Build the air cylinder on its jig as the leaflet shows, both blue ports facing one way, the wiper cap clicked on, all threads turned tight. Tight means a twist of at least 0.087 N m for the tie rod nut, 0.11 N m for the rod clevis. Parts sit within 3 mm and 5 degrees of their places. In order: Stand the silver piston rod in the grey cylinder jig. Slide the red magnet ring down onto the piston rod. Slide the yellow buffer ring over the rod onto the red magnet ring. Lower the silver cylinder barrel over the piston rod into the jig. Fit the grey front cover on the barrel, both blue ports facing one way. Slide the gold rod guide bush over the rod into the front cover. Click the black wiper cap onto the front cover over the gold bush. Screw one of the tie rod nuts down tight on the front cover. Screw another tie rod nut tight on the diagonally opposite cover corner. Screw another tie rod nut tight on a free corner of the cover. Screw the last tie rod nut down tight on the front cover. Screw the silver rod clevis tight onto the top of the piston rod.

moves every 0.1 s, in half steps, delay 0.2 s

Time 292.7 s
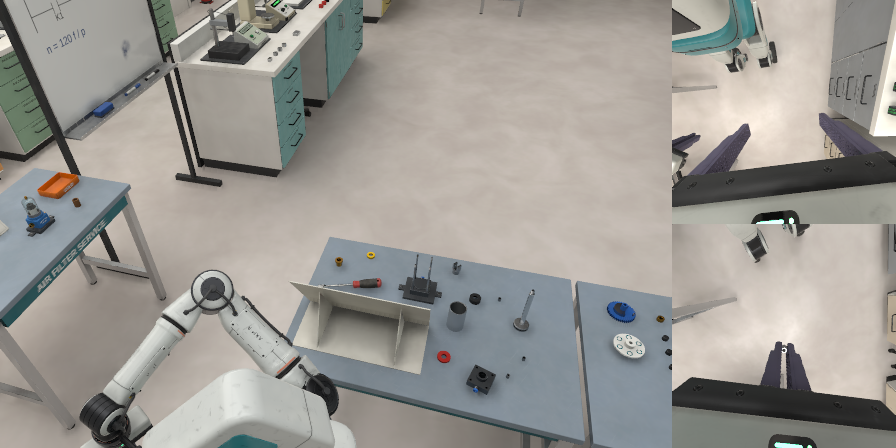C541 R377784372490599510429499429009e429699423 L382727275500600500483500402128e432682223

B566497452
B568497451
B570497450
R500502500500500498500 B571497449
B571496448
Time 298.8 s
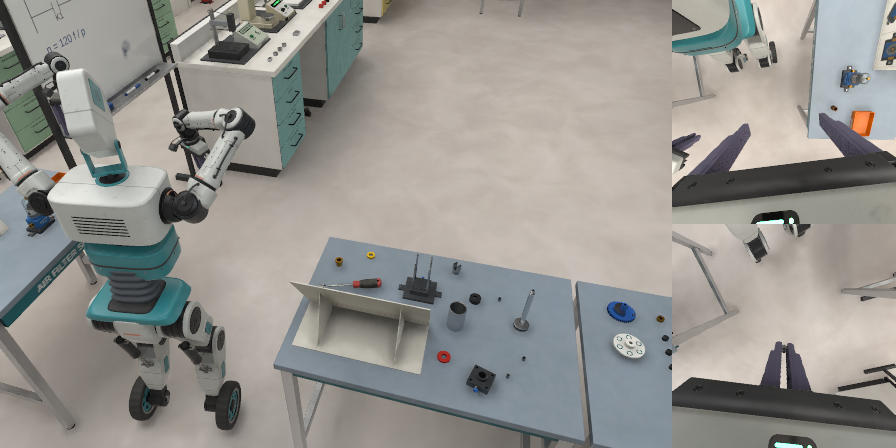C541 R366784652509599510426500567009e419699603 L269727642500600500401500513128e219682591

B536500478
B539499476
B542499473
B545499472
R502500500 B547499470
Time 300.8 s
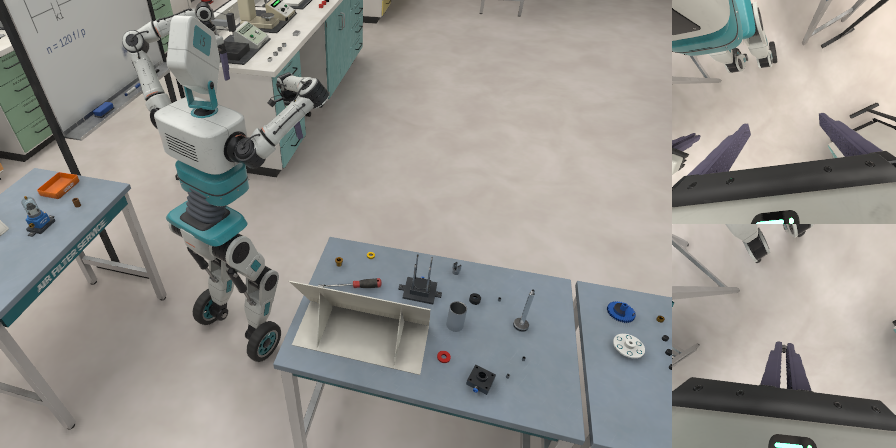C541 R459784723513599504470500595009e480699654 L370727764500600500420500561128e301682744

B574497453
B574497453
B574497453
B574497453
B575497454
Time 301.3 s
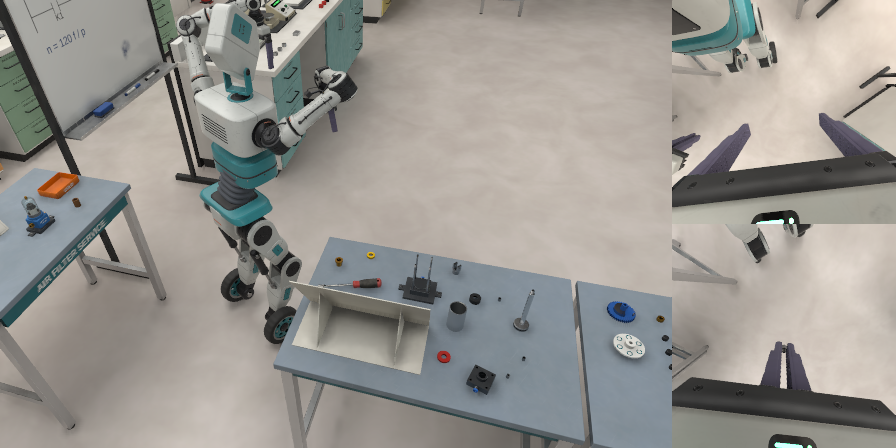C541 R502784737514599501489500599009e512699665 L422727794500600500434500575128e356682791

B574497454
B573497454
B573497454
B572497455
B571497455
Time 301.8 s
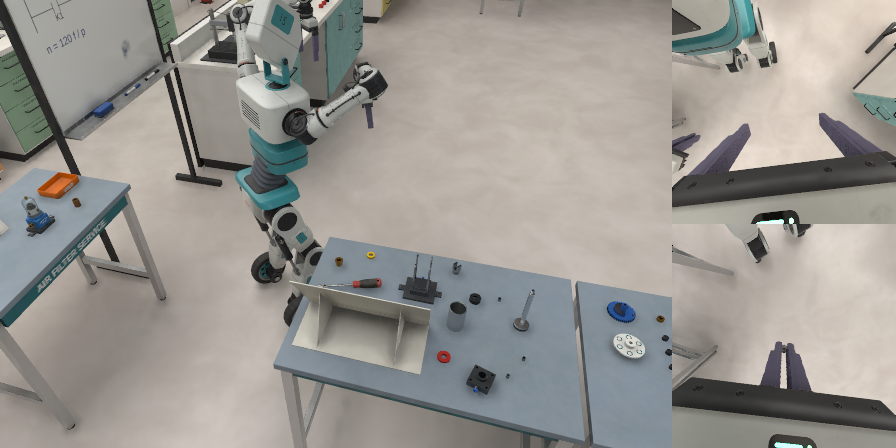C541 R539784741514599499505500600009e534699669 L469728810500600500447500585128e398682816

B570497456
B568497457
B567497458
B566498459
B564498460
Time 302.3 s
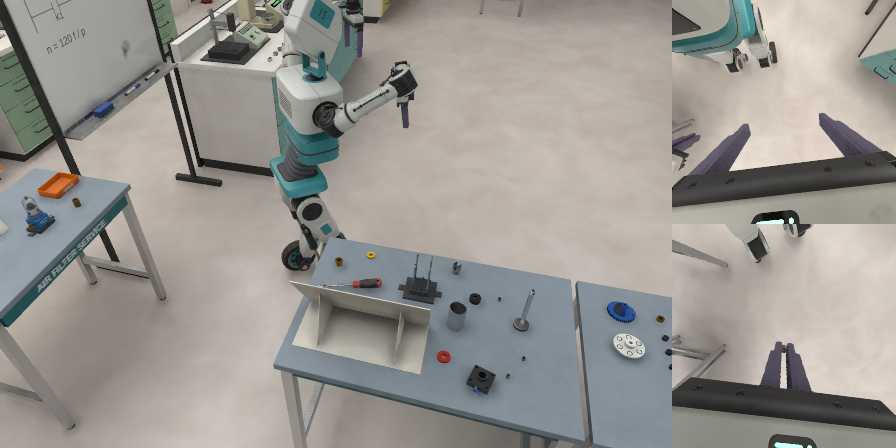C541 R578784739513599497522500597009e561699669 L522727819500600500463500593128e452682837

B561498461
B559498462
B558498463
B556498465
B553498467
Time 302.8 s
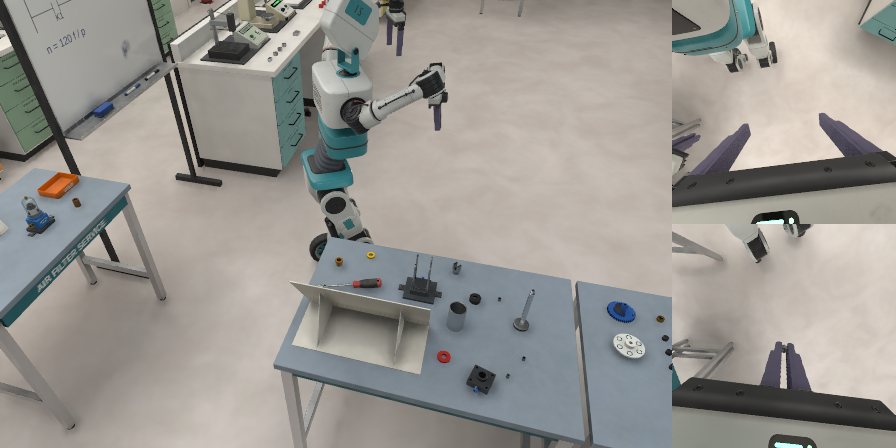C541 R612784731513599495537500593009e584699665 L569727819500600500477500597128e503682848

B550499469
B548499470
B545499471
B542499473
B539499475
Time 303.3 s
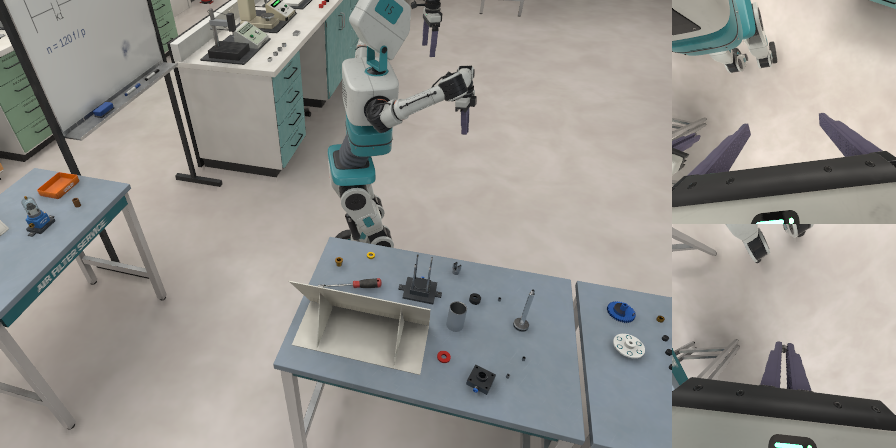C541 R639784721512599493549500587009e603699659 L608727814500600500490500600128e546682851

B537499477
B534499479
B530500482
R500500502 L498500501 B526500484
B523500485
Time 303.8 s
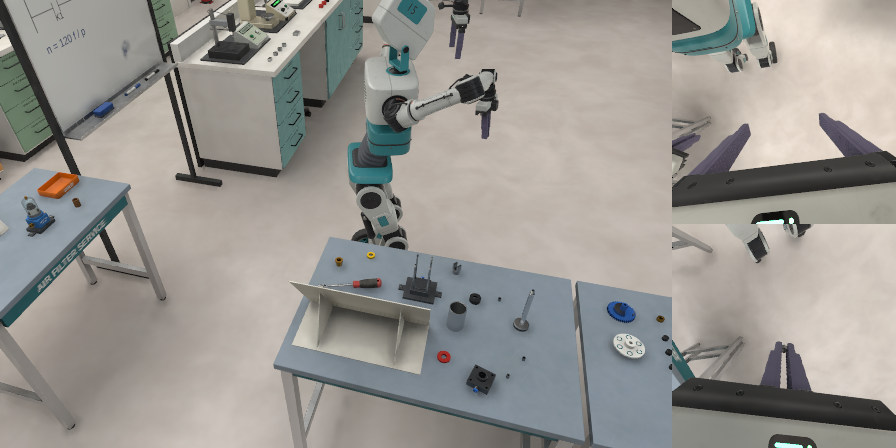C541 R660784711511599492558500582009e619699652 L638728806500600500500500600128e583682849

B520500487
B517500489
B513499492
B510500494
R498498500 B506500496
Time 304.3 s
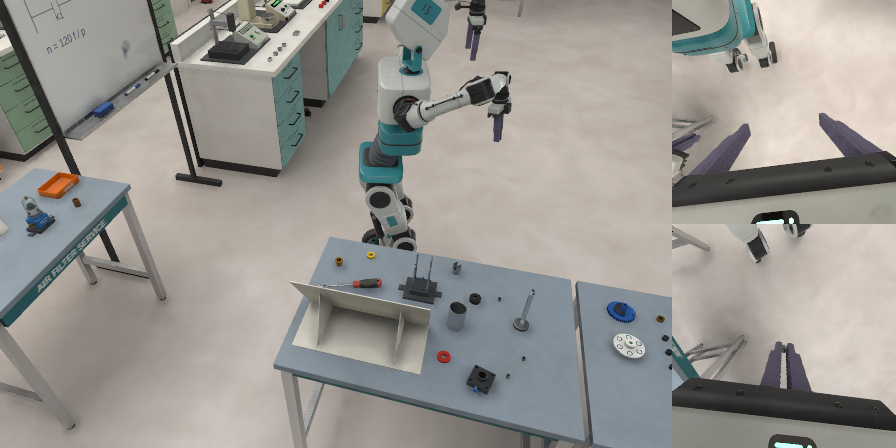C541 R669784705511599491561500579009e624699649 L652728802500600500505500600128e596682847

hold
hold
hold
hold
hold
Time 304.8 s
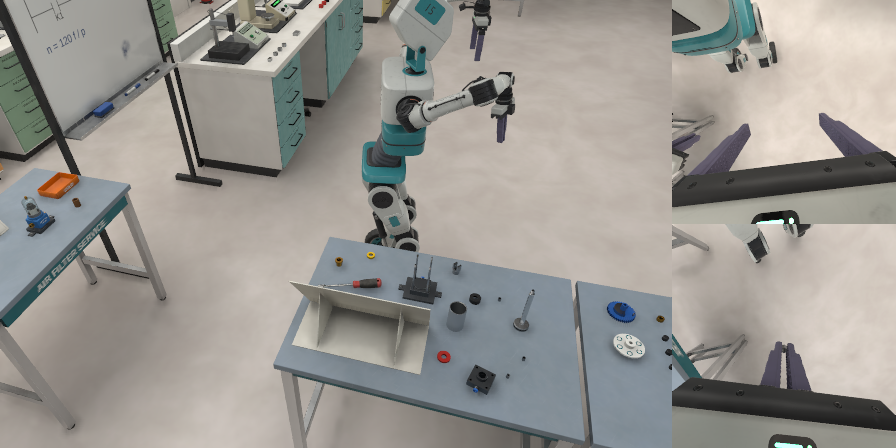C541 R671784704511599491562500578009e626699648 L655727800500600500506500600128e600682847

hold
B501500496
B503500491
B506500487
B508500482
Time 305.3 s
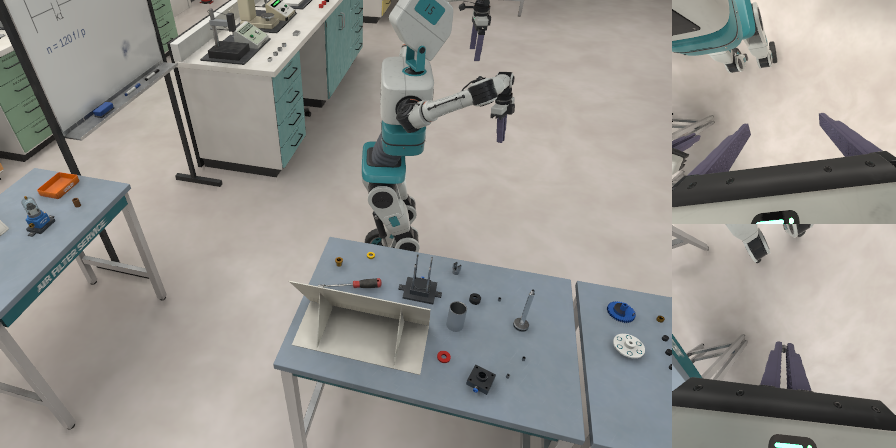C541 R671784703511599491563500578009e625699647 L655727800500600500507500600128e601682846

B509500477
L500500498 B511500473
B513499468
R500500498 B514499464
B516499459
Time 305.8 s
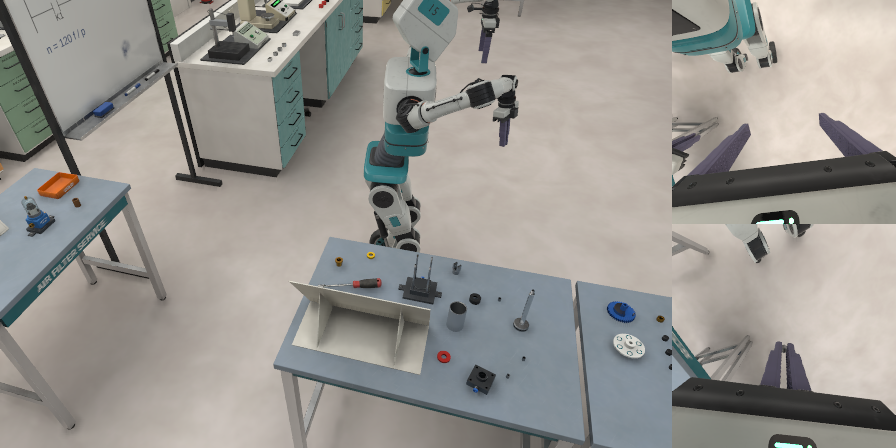C541 R672784693510599490569500572009e621699641 L665727791500600500516500599128e617682841

B518500455
B519499451
B521499447
B522499444
L500500498 B524499440
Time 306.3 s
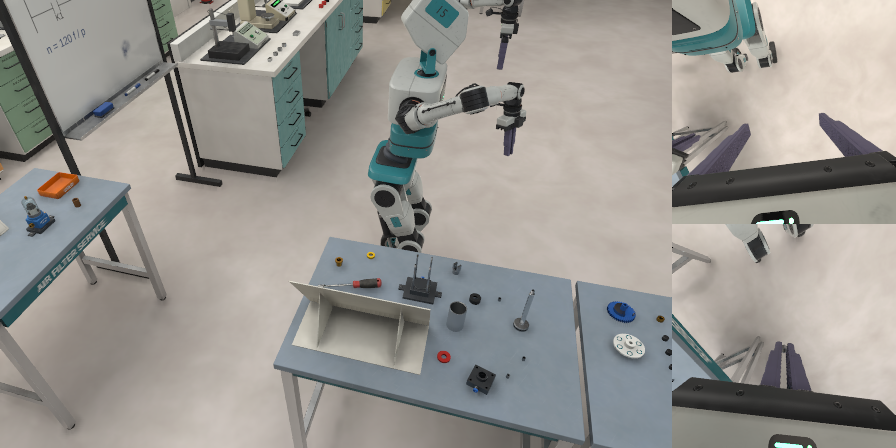C541 R672784673508599489581500559009e612699630 L682728770500600500532500595128e644682828

B525498437
B526498434
R499500498 B527498431
B528498428
B529498425
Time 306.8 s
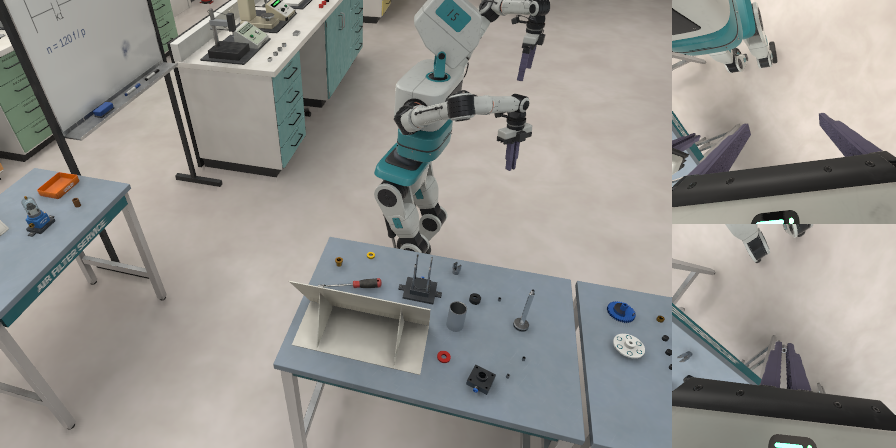C541 R667784648505599487592500540009e600699620 L697728741500600500552500585128e670682808

L500500498 B531498423
B531498422
B532498420
B532498418
B532498417
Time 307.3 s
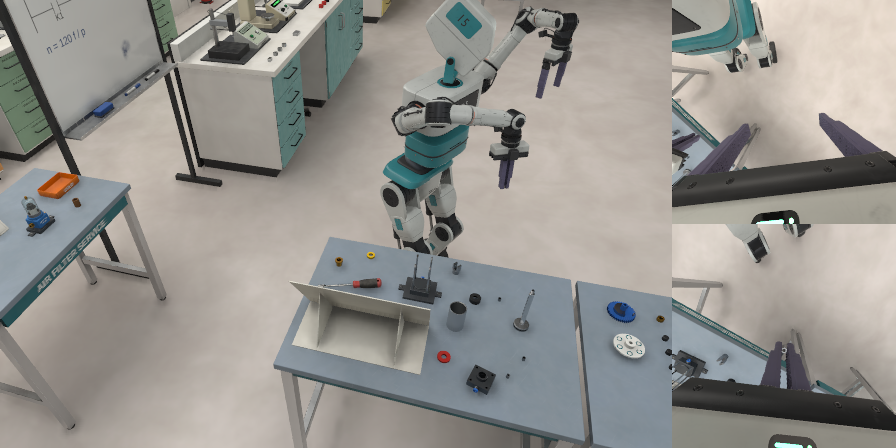C541 R651784618502599486599500512009e579699611 L707728698500600500575500567128e701682770

B533497417
B534497416
R498502500 B533497416
B533498416
B533498416
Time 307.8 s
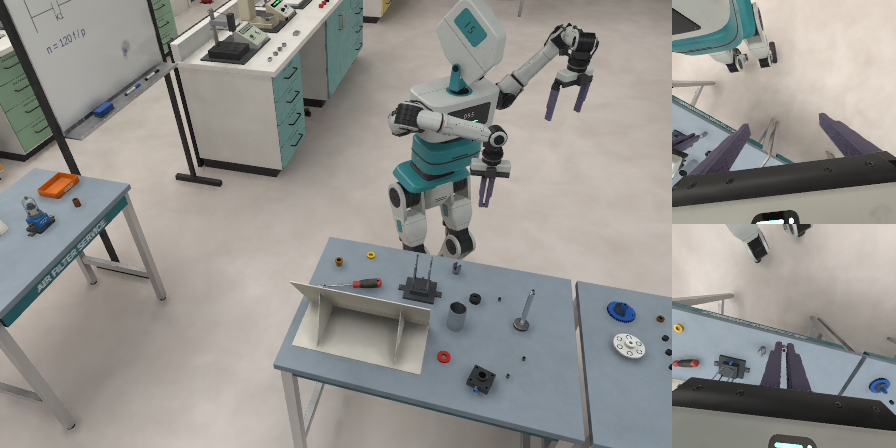C541 R625784592497599486598500480009e554699608 L704727650500600500592500539128e720682719

B533497416
B533497417
B532498419
B531498420
B531498422
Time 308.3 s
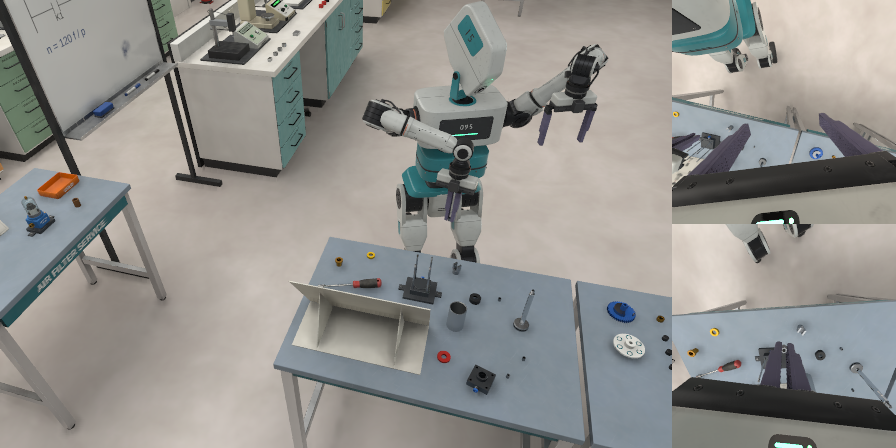C541 R587784574493599488584500446009e524699615 L681728600500600500600500504128e721682655

B531498423
B530498425
B528498428
B527498431
B526498434
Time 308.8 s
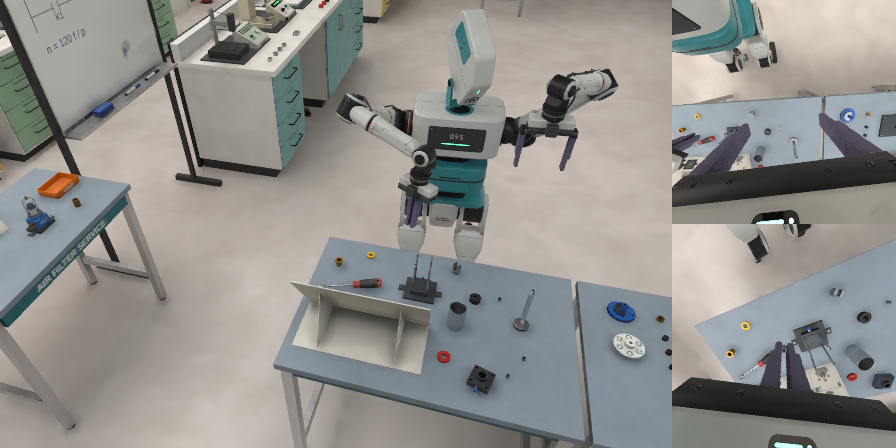C541 R556784570490599491567500426009e508699625 L654728570500600500597500477128e709682617

B525498437
B524499440
B522499443
R502498499 B521499447
B519499451
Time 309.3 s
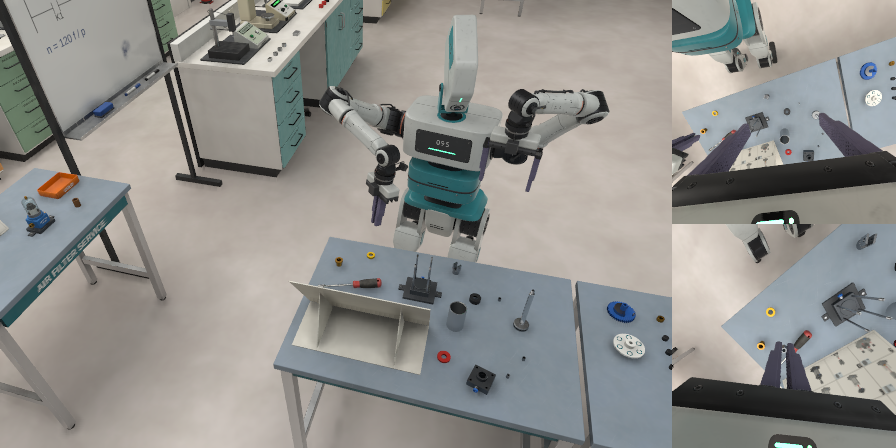C541 R525784575488599494544500410009e493699642 L619728548500600500587500452128e682682575

R500500500 L502500500 B518499455
B516500459
B515500463
B513500468
B511499473
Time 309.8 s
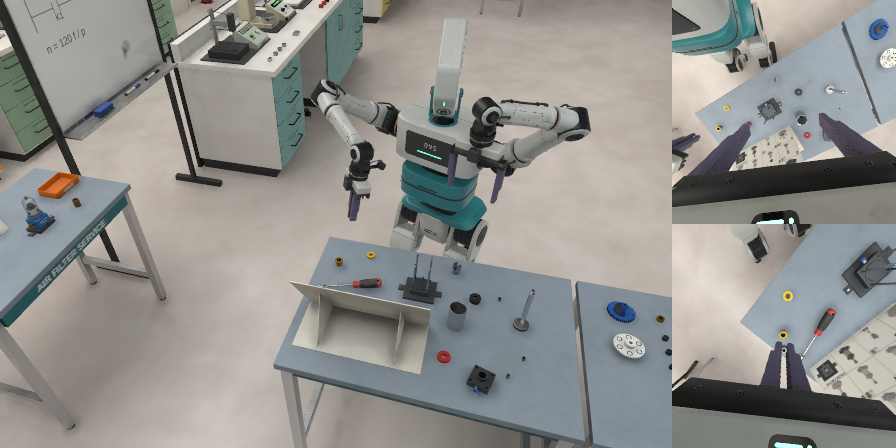C541 R507784582487599496529500404009e487699651 L596728540500600500578500438128e665682559

B509500477
R502500500 B507500481
R502500499 L502500500 B505500486
B503500492
hold
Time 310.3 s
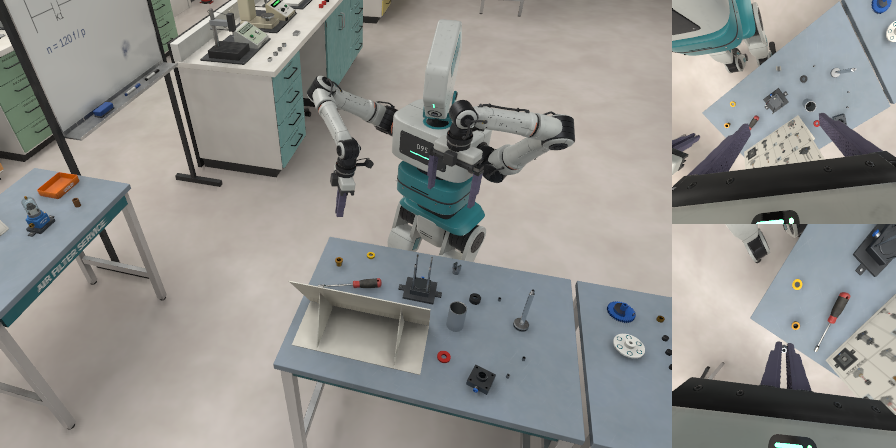C541 R497784588487599498519500402009e484699659 L581728537500600500572500430128e652682548

hold
L490522491
L476548480
L467566472e479522468
L464574471e475530457
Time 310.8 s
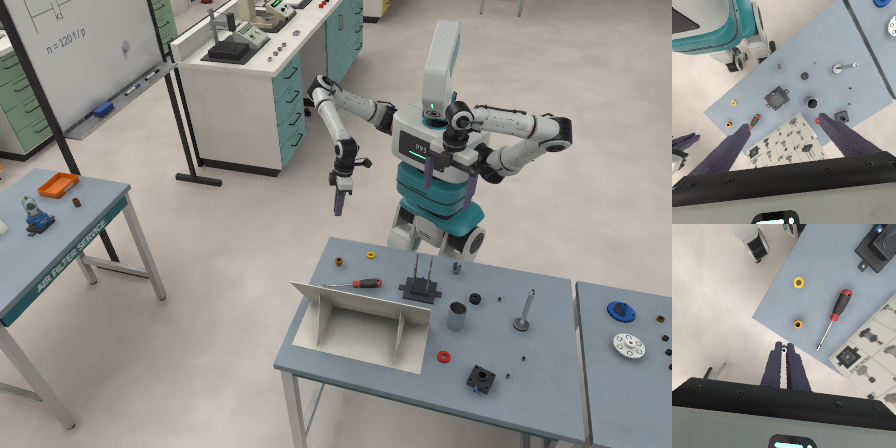C541 R496784588486599498517500402009e484699659 L578729536500600500571500429128e649682546

L462578469e474528463
L462578469e471530465
L462578469e470536462
L462578469e468532468
L462578469e466536470
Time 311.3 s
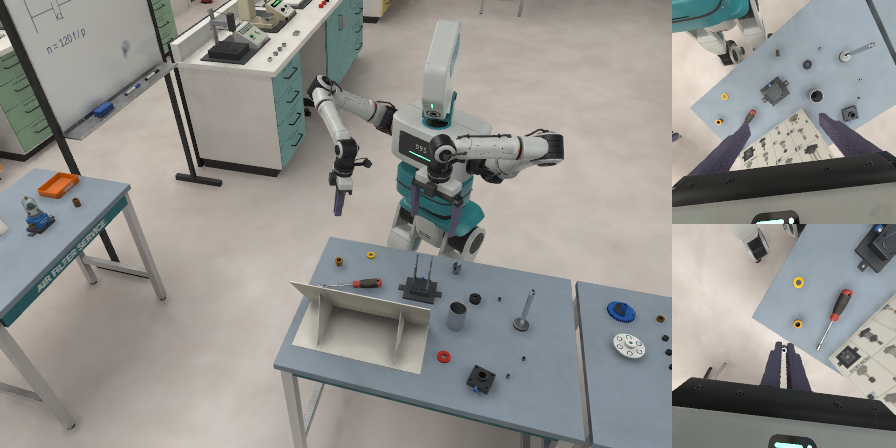C541 R496784588486599498517500402009e484699659 L568750528501600500571500429128e642689537

L462578469e464540469
L460578468e463536473
L462576469e461530481
L469566474e466526486
L474550480
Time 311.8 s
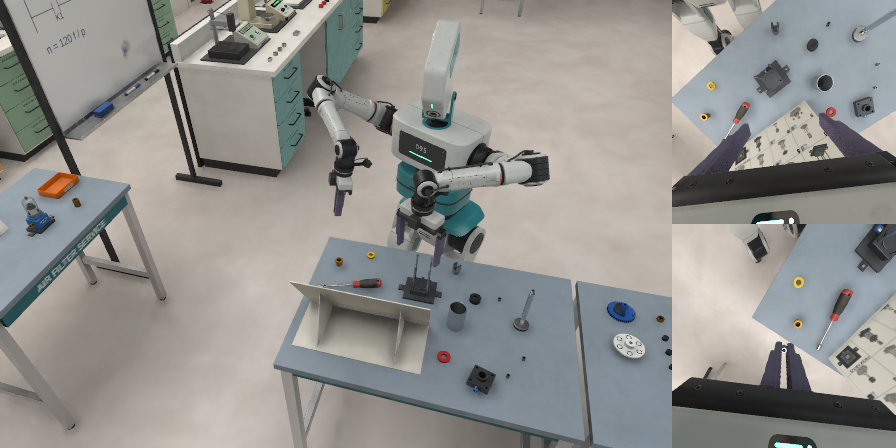C541 R496784588486599498517500402009e484699660 L557772519501600500571500429128e631699528

L486528489
L497508497
hold
hold
hold
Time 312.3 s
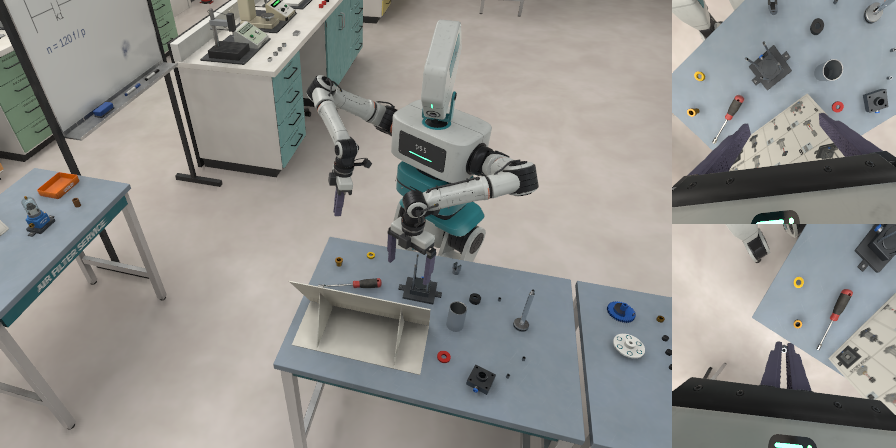C541 R496784588486599498517500402009e484699660 L552783515500600500571500429128e625704526

hold
L466496496499500514500
L430490492497500530500
L410486491497500540500
L401480492496500544500
L408472491496500542500
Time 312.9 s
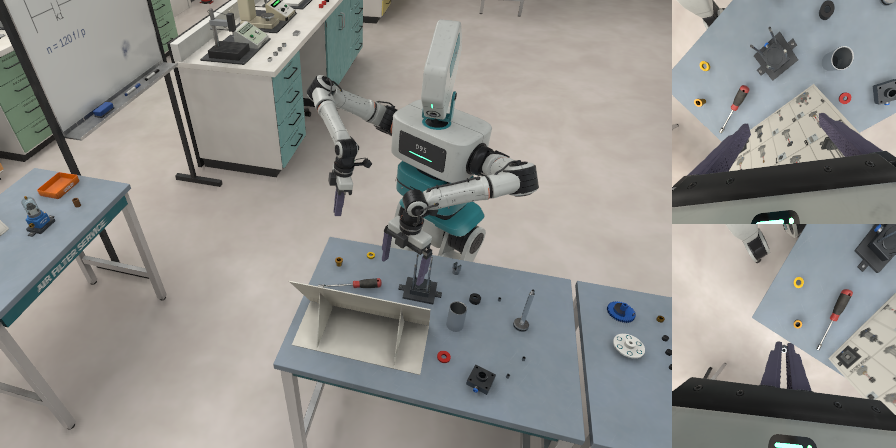C541 R496784588486599498517500402009e484699660 L544782514489599499570507429128e625704525

L414464492497500540500
L414458492496500542500
L414452492494500544500
L422446492494500542500
L430438494496500542500
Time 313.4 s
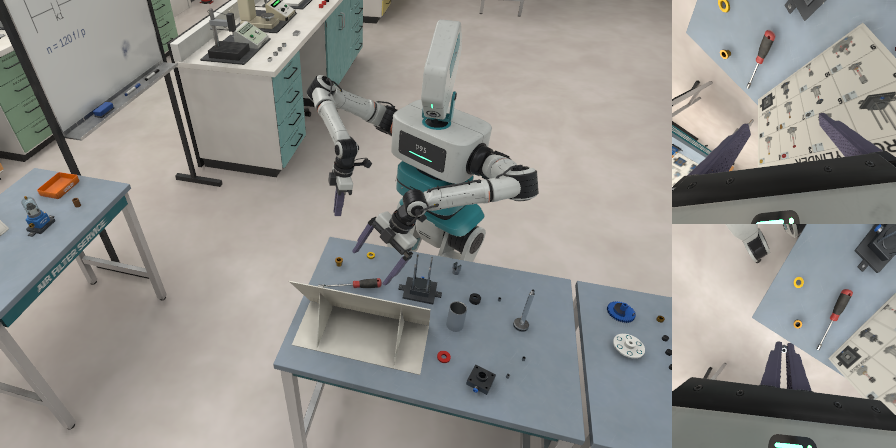C541 R496784588486599498517500402009e484699660 L519774512452587496562531428128e626707524

L432432493496500542500
L434426493496500544500
L442422495496500542500
L454420496497500540500e505510495
L456414496496498542500e505506497
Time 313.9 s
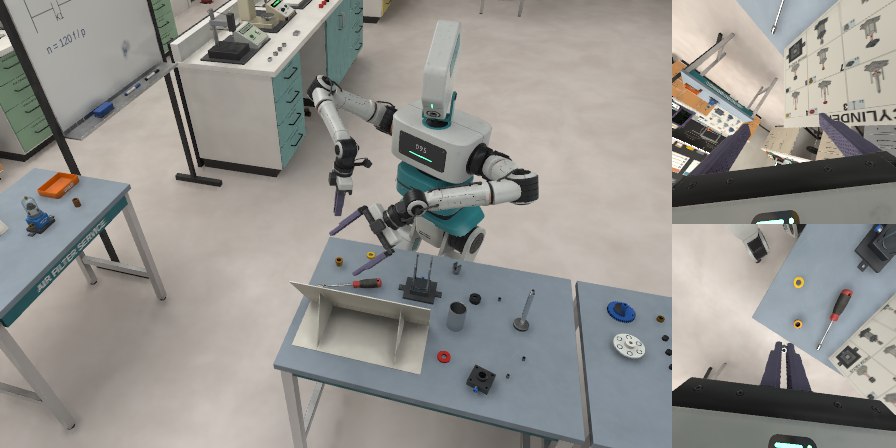C541 R496784588486599498517500402009e484699660 L499756510421561493546550427128e626710523

L460414495496498542500e498498501
L472424498496500536500e499488506
L484436500497502530500e496466516
L487438503498502528500e488432536
L488422497496500534500e483432539
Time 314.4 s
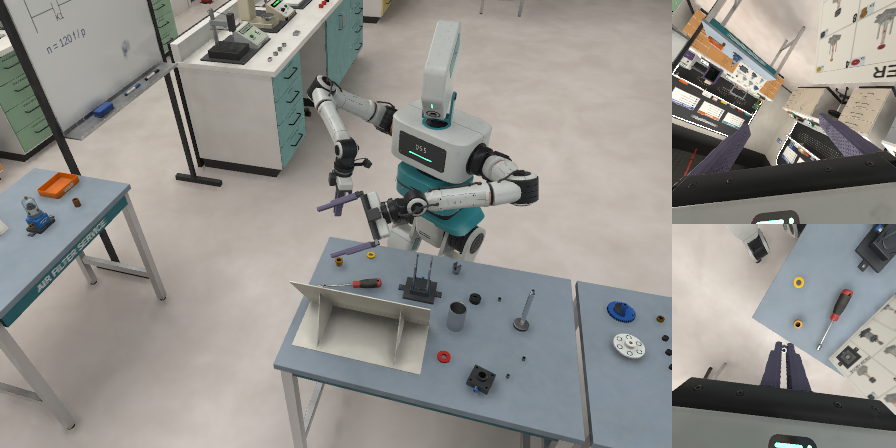C541 R496784588486599498517500402009e484699660 L487734509404528491525561425128e627710523

L490406498495500540500e490472516
L501402494496498542500e504510493
L512408494497498540500e509520488
L516406500497498540500e504516491
L515412506493500539500
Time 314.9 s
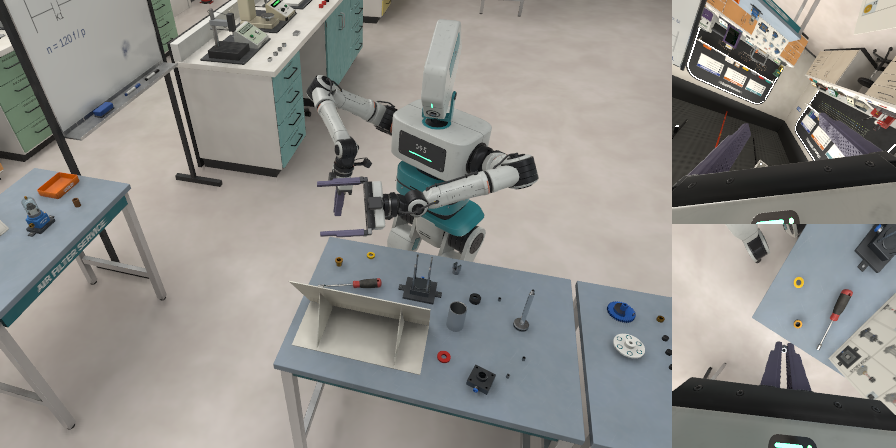C541 R496784588486599498517500402009e484699660 L485711509401494492503564423128e625701528

L509448523478504526500
L503484542459506509500
L501500558449508500500
L499506566443510499500
L500514562443510499500
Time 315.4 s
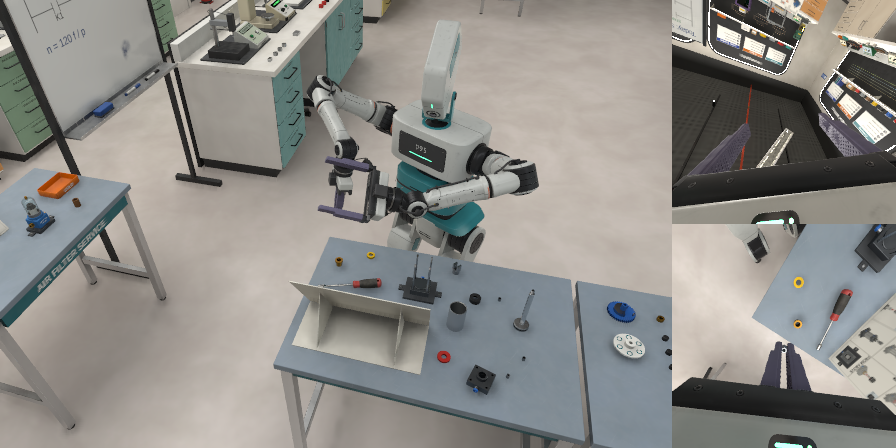C541 R496784588486599498517500402009e484699660 L488694514406467498485547413128e625703526

L502520554447508498500e500498502
L504528554447510498500e502502499
L505534557443512499500e498496501
L507536551445510500500e500498500
L508538545449510500500e500498502
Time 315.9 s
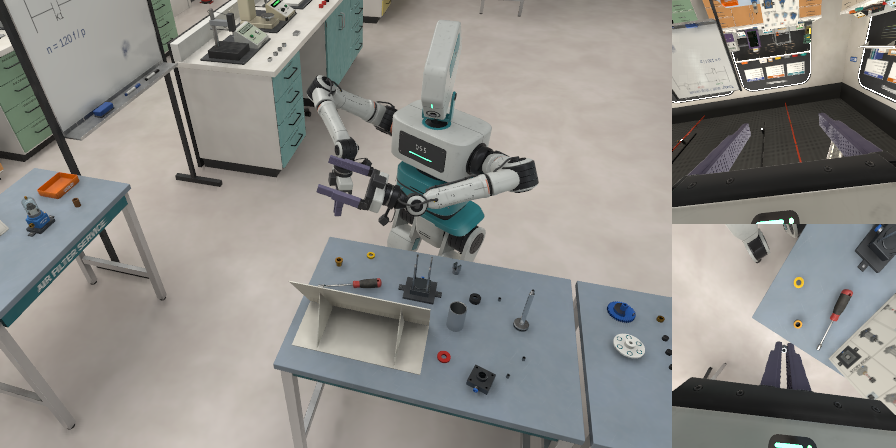C541 R496784588486599498517500402009e484699660 L489699530406474523477497403128e625702527

L511546542447512500500e497494505
L511554542443514499500e497496503
L510554537445512498500e497494503
L512554529449512499500e500496502
L515560522447512500500e500496502
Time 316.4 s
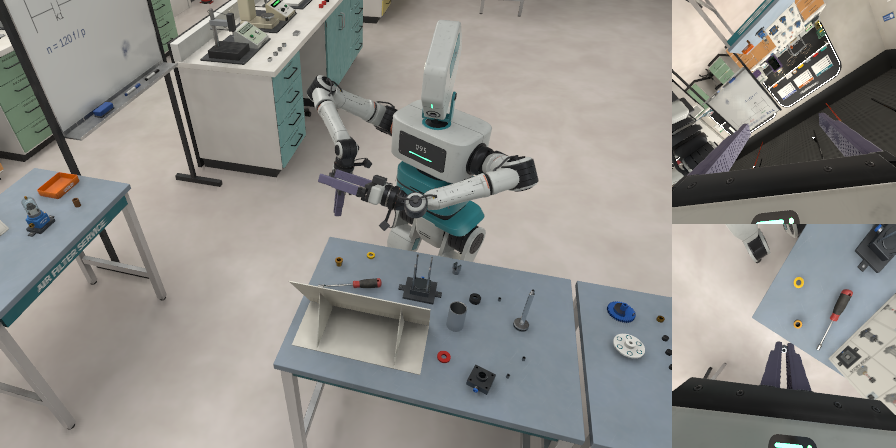C541 R496784588486599498517500402009e484699660 L491711543410492543467448421128e624701527

L517568514443514499500e500498502
L518568512443516497500e497496503
L517568508447514498500e497492505
L517566498447514498500e497494503
L517566488448514496500e497496503
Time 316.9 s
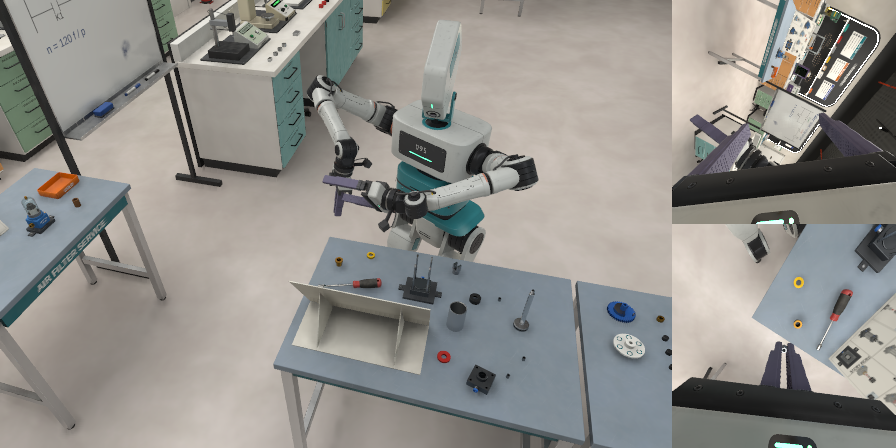C541 R496784588486599498517500402009e484699660 L495728549416518552459416463128e624701528

L519568480446514496500e498496501
L521570478443516497500e500498500
L521562472446516496500e500498502
L516550467454514496500e497498503
L509526478474508498500e498496501
